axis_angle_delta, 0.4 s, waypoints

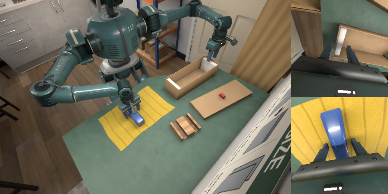R 390 -113 34, 1 0 -100, 18 -98 0, 72. L 347 474 121, 0 1 -100, 11 -99 -1, 45. Base. Camera 812 -191 700, -57 23 -79, 48 88 -9

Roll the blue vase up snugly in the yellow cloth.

right position: -1.1 4.7 4.3; rotation: -0.85 -0.33 -0.41 0.2; gripper: 3.2
left position: 0.7 -5.7 2.7; rotation: -0.97 0.08 0.21 0.5; gripper: 8.0
base: 0.0 0.0 0.0
